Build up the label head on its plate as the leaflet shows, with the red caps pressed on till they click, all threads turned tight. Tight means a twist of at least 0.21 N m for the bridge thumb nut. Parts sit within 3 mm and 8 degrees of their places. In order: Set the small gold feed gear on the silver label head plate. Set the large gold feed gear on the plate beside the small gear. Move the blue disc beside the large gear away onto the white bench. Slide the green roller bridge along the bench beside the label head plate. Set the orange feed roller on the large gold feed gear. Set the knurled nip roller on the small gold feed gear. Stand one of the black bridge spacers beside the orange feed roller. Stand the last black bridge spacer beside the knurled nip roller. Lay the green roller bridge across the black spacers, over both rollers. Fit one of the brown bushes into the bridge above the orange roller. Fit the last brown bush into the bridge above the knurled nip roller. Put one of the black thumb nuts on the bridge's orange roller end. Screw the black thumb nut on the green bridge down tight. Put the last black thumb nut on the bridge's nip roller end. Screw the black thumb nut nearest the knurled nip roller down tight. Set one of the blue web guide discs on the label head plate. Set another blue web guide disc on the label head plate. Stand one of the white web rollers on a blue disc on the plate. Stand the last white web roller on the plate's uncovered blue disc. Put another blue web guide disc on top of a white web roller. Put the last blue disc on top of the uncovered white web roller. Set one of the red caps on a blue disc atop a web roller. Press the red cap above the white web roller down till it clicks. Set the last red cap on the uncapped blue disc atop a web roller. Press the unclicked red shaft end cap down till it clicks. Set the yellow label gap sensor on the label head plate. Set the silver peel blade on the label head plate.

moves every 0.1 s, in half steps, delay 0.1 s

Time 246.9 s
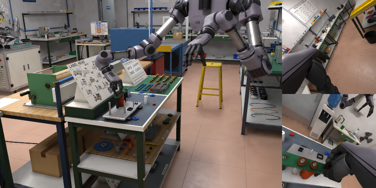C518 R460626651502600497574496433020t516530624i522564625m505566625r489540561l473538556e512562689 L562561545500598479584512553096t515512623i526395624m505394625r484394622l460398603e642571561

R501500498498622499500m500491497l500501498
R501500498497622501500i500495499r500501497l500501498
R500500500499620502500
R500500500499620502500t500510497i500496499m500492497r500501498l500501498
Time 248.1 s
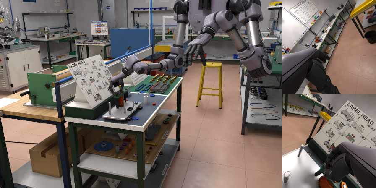C518 R460626649497600499400497509021t516530624i522565625m505567625r488543555l472540551e556583685 L562561544500598479584512553096t515512623i526395624m505394625r484394622l460398603e642571562

R500502504504622498500t499510497i500496499m500492498
R501500506502620497500t499509497m500494498
R501500506501618498500t499508498i500497499
R501502506502620497500t498507498i500498499
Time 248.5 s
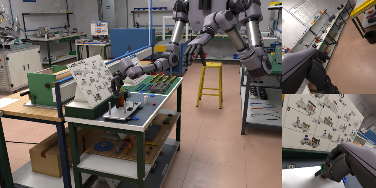C518 R459626649498600502451497587021t516529624i522564625m505566625r488543555l472540551e543575668 L561561545499598479584512553096t515512623i526395624m505394625r484394622l460398603e642571562

R502502504502624497500t499504499i500499500m500497499
R502500504502620497500t500501500i500500501m500500501
R505498503501596498500t501500500i500501500m500501500
R502498504501548498500t501500500m500501500
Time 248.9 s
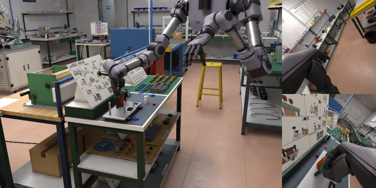C518 R459626650500600503525497597022t515528624i522565625m505566625r488543555l472540551e520557657 L561561545499598479584512553096t515512623i526395624m505394625r484394622l460398603e642571562

Rt501500500i500501500m500501500
Rt501500500i500502500m500502500
Rt501497500i500505500m500505500r500500501
Rt501496500r500498505l500499504
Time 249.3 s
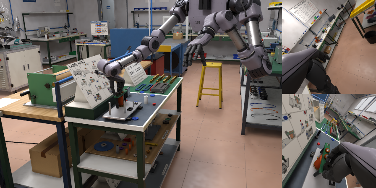C518 R459626650502600504555496584027t515526625i522566625m505567626r488543555l472540551e514551655 L562561545499598479584512553096t515512623i526395624m505394625r484394622l460398603e642571562

Rt500496499r500497506
R500500500500492500500t500498500r500498507l500499504
R499500497497452501500t499500500r500499506l500499504
R502502497497408501500i500501500r500500504l500499504
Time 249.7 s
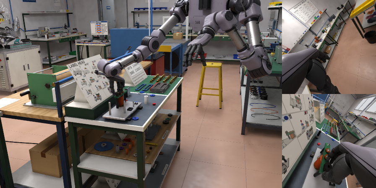C518 R459625650502600504553496585035t516522624i523571625m505572626r489540562l473539554e515552655 L561561545499598479584512553096t515512623i526395624m505394625r484394622l460398603e642571561

R508504498500384500500l500499504
R506502499502378501500r500500501
R500500500501376503500l500499501
R502500501501380503500
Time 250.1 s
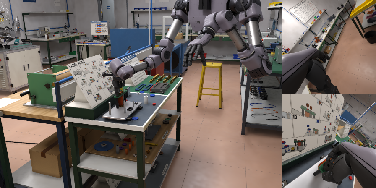C518 R459626649500600503482497598035t515522624i523571625m505572626r489540565l473538559e535570663 L562561545500598479584512553096t515512623i526395624m505394625r484394622l460398603e642571561

R503500502501380503500
R502498501499380502500
R502498501499378502500
R501498503499376502500
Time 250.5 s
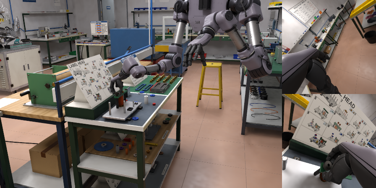C518 R460626650498600502414497551035t515522624i523571625m505572626r489540566l473537559e553581678 L562561545500598479584512553096t515512623i526395624m505394625r484394622l460398603e642571561

R501498503498378503500
R499498502498378503500
R499498502497380501500
R499498502497380501500
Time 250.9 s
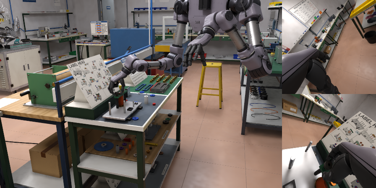C518 R460626650497600500406497465035t515522624i523571625m505572626r489540566l473537559e555583699 L562561545500598479584512553096t515512623i526395624m505394625r484394622l460398603e642571561

R498496503497378501500
R498496503498378499500
R497496501497378498500
R494496501497378498500
